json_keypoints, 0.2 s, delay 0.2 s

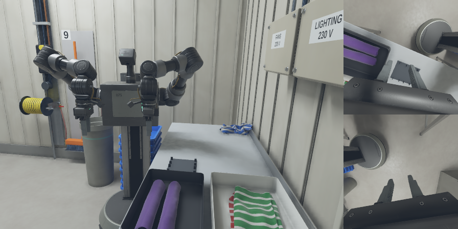R 501 -147 221, 0 0 -100, 100 0 0, 38. L 502 144 221, 0 0 -100, -100 0 0, 45. Base. Camera 1479 213 558, -97 4 -25, 3 100 1
{"right": {"points": [501.4, -146.8, 341.0, 471.9, -146.6, 221.1, 530.1, -146.5, 220.9]}, "left": {"points": [501.7, 144.3, 341.4, 469.1, 144.3, 221.4, 534.1, 144.2, 221.4]}, "base": [0.0, 0.0, 0.000]}

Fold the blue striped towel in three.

{"right": {"points": [500.5, -144.5, 342.4, 471.1, -144.4, 222.5, 529.3, -144.3, 222.4]}, "left": {"points": [500.2, 146.4, 342.0, 467.7, 146.2, 222.0, 532.8, 146.1, 222.0]}, "base": [-0.3, 0.0, 0.094]}
